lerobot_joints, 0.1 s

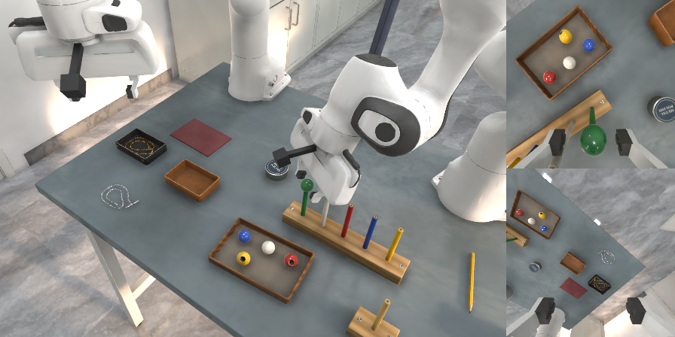R joints 131 -50 -88 99 -48 84 -176, 638 -157 359, 0 4 -100, 71 -70 -3, 80. L joints 27 3 -1 158 -65 -1 -117, 389 104 130, 30 -16 -94, -48 -88 0, 56. Camera 879 391 717, -53 -48 -70, -67 74 0
{"right_j1.pos": 131.5, "right_j2.pos": -49.6, "right_j3.pos": -88.3, "right_j4.pos": 98.9, "right_j5.pos": -48.4, "right_j6.pos": 83.8, "right_j7.pos": -176.1, "right_grip.pos": 100, "left_j1.pos": 27.4, "left_j2.pos": 2.7, "left_j3.pos": -0.7, "left_j4.pos": 157.8, "left_j5.pos": -64.5, "left_j6.pos": -0.5, "left_j7.pos": -117.2, "left_grip.pos": 70}

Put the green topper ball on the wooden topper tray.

{"right_j1.pos": 131.5, "right_j2.pos": -49.6, "right_j3.pos": -88.3, "right_j4.pos": 98.9, "right_j5.pos": -48.4, "right_j6.pos": 83.8, "right_j7.pos": -176.2, "right_grip.pos": 100, "left_j1.pos": 27.4, "left_j2.pos": 2.9, "left_j3.pos": -0.8, "left_j4.pos": 157.7, "left_j5.pos": -64.8, "left_j6.pos": -0.6, "left_j7.pos": -116.9, "left_grip.pos": 70}
